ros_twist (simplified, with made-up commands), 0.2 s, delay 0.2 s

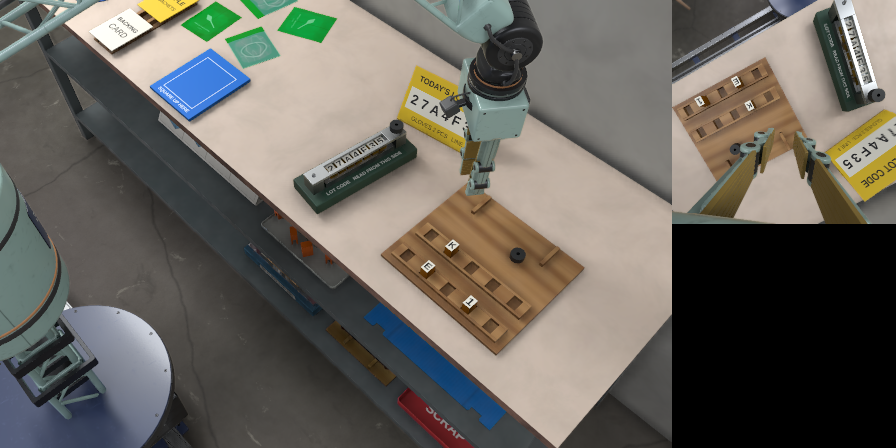R 792 -531 947, -1 2 -100, 58 82 1, 38. Base. Camera 67 -990 1986, 37 44 -82, 74 -67 -3

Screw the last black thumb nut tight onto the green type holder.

twist: {linear: {x: -0.019, y: -0.225, z: -0.051}, angular: {x: 0.00, y: -0.03, z: 1.17}}
gripper: {position: 0.038}
cmd_vel: {linear: {x: 0.000, y: 0.000}, angular: {z: 0.00}}
